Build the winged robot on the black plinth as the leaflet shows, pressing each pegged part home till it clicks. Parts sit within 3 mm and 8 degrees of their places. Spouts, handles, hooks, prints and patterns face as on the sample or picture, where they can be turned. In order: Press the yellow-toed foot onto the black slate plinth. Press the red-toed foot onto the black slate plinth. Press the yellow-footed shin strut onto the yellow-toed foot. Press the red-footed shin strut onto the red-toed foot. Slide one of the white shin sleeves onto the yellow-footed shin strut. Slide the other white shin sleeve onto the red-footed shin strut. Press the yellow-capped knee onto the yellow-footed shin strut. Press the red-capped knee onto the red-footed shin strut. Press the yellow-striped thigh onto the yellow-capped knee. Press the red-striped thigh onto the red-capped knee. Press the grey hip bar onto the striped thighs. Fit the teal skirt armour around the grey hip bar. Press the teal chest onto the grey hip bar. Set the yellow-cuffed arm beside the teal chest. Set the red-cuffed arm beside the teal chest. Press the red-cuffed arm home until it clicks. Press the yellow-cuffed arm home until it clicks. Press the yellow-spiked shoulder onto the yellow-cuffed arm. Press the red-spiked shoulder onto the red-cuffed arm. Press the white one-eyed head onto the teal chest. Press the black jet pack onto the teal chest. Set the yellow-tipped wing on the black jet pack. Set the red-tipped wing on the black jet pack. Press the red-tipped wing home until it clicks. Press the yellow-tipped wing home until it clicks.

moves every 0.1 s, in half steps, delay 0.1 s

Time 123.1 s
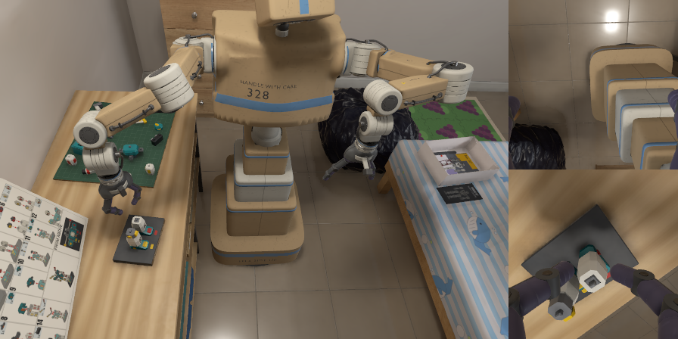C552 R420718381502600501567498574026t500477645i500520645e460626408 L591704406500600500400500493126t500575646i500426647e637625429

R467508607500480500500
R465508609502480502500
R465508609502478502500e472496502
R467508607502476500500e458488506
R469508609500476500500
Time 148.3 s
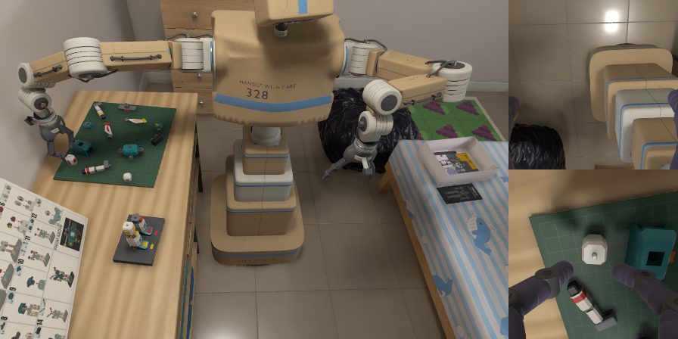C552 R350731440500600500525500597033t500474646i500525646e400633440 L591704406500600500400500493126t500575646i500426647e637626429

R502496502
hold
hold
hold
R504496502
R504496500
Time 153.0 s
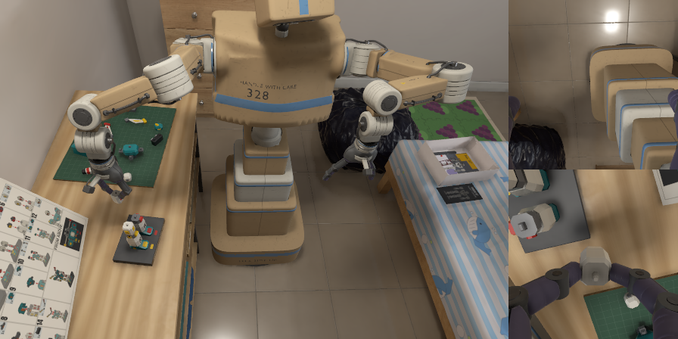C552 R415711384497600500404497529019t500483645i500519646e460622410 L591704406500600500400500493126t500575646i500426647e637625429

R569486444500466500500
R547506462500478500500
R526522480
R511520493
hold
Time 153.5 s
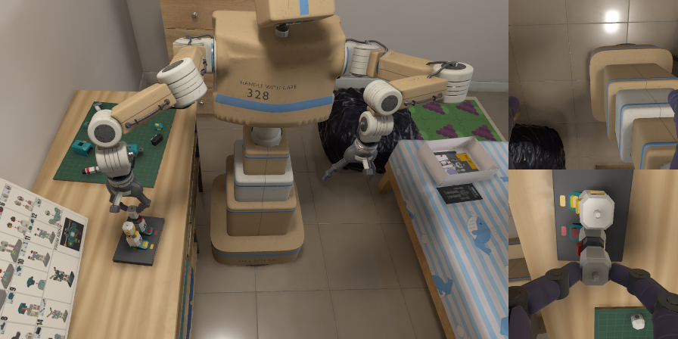C552 R428712373496600500400496508019t500483645i500519646e468623410 L591704406500600500400500493126t500575646i500426647e637626429

Rt500539474i500444452
hold
hold
R500494504496500498500
R501490506494500499500
R500494504
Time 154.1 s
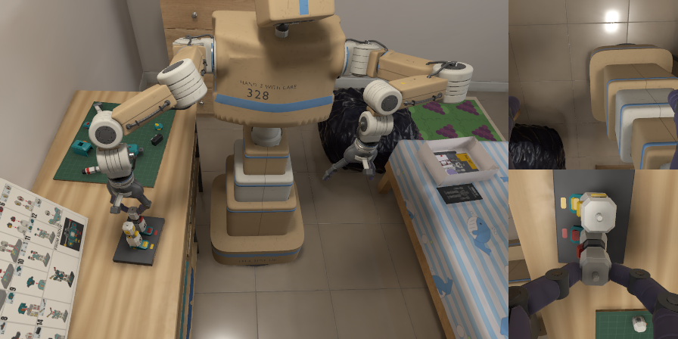C552 R428712373497600499400497508019t500483645i500519646e468624410 L591704406500600500400500493126t500575646i500426647e637626429

R500502504498500500500
R500508502
R500508502
hold
hold
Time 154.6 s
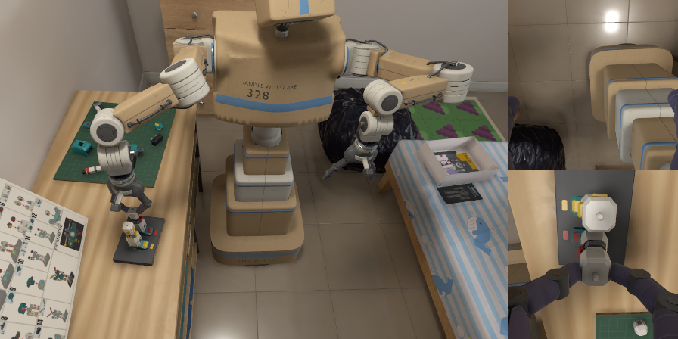C552 R428712373497600497400497508019t500483645i500519646e469624410 L591704406500600500400500493126t500575646i500426647e637626429

hold
R498496504
R498488504
R498488502
hold
R500494504
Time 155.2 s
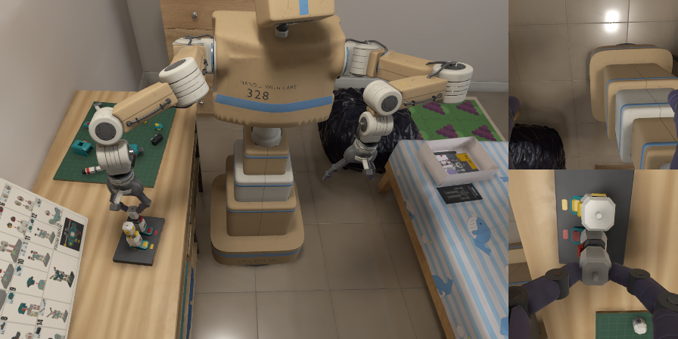C552 R428711373497600497400497508019t500483645i500519646e469623410 L591704406500600500400500493126t500575646i500426647e637626429

hold
hold
R500502502502500500500
R500508502
R500510502
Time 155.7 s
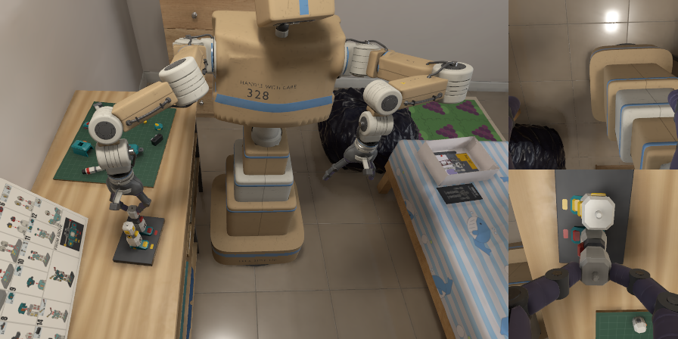C552 R428711373497600497400497508019t500483645i500519646e469623410 L591704406500600500400500493126t500575646i500426647e637626429

R500510504i500444451
R500506504
hold
hold
hold
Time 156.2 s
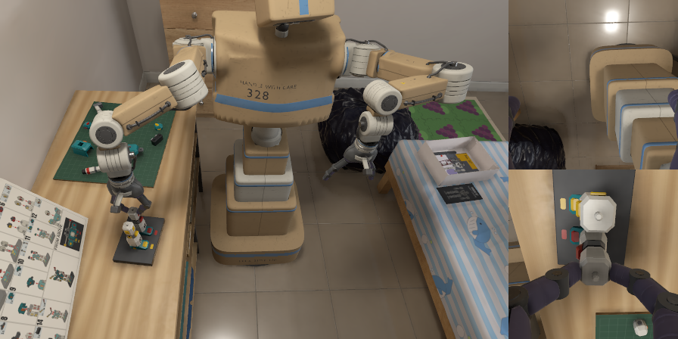C552 R428713373497600498400497508019t500483645i500519646e469625409 L591704406500600500400500493126t500575646i500426647e637626429

R500500502
R500506502
R500508502
R502510504
R500514502
R500518502
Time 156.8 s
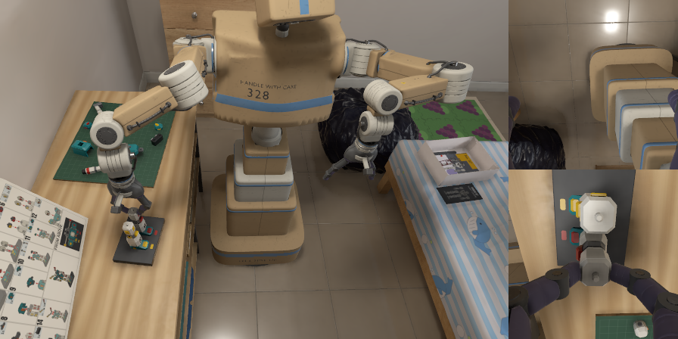C552 R428714373497600498400497508019t500484645i500519646e469625409 L591704407500600500400500493126t500575646i500426647e637626429

hold
Rt500540472i500444453
hold
hold
R500520504
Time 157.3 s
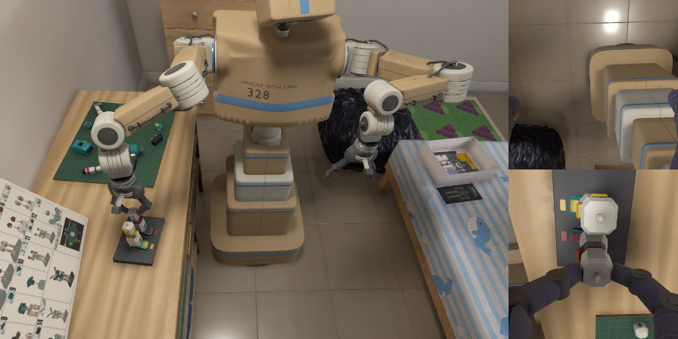C552 R428714373496600497400497508019t500485644i500520646e468626409 L591704406500600500400500493126t500575646i500426647e637626429

R498524504
hold
Rt500538474
hold
R498520504
R498518504
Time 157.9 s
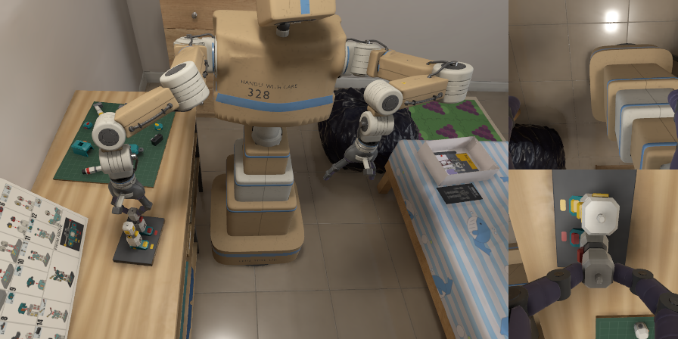C552 R428715373496600497400496508019t500486643i500521646e468626409 L591704407500600500400500493126t500575646i500426647e637626429

R498512504
R498506504
R498500504
R498494504t500530483i500451469
Rt500511495i500480493
Rt500499499i500501500
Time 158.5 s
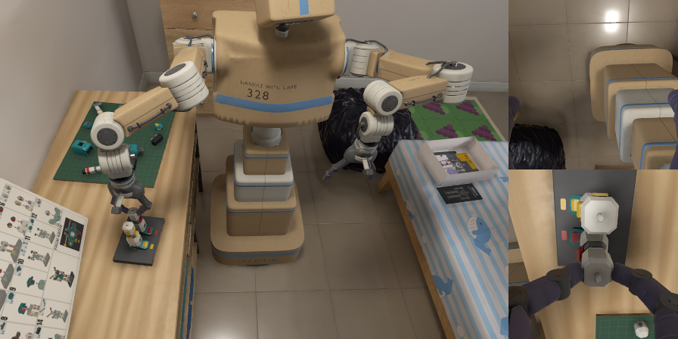C552 R428714373497600498400497508019t500485644i500521646e469625409 L591704406500600500400500493126t500575646i500426647e637626429

R500496504500500500500t500498499i500503500
Rt500497500i500505500
Rt500492501i500505500
Rt500490502
Rt500493502i500502500
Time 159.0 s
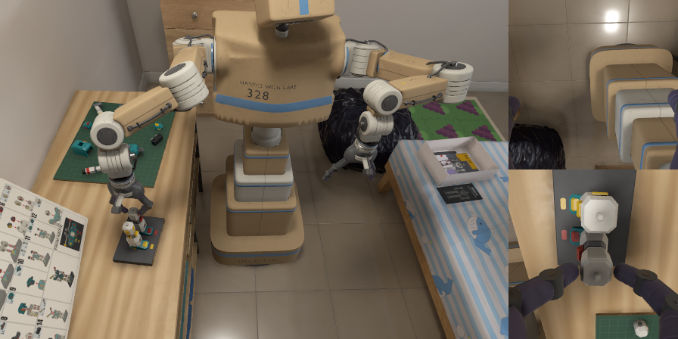C552 R428714373497600498400497508032t500477644i500527647e469625409 L591704406500600500400500493126t500575646i500426647e637625429

hold
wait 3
R498498502
hold
R498498504
hold
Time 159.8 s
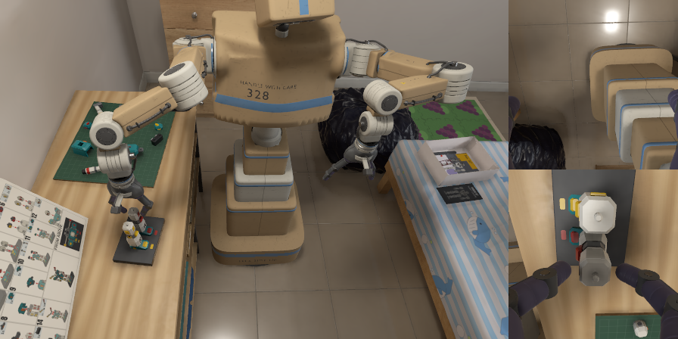C552 R428714373497600498400497508038t500472646i500528647e469625409 L591704406500600500400500493126t500575646i500426647e637626429

hold
R495476516500502500500
R489456533500506500500i500499500
R479462564500512500500t500506499i500490498e507466515
R471486589500520498500t500501500i500499500
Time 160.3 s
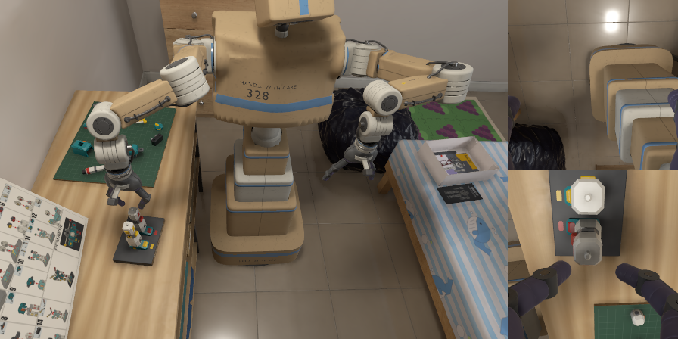C552 R426709377497600498401497511038t500473646i500527647e469622410 L591704406500600500400500493126t500575646i500426647e637626429

R466502601500526498500t500509498i500487497
R467510603500528500500t500498501i500503501
R467514603502528500500t500498501
R465514607502532500500
R465512605502534498500e462494497
